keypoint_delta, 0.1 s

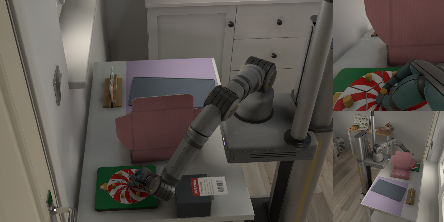R -128 1175 1040, -69 70 18, 27 2 96, 3, tips 14 27 105, 13 49 106, 5 37 57. Base. Camera 1200, 0 64 77, 100 1 0

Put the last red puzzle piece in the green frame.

R500500500499500496501500504t500498500i500502500m500500500 B500500500
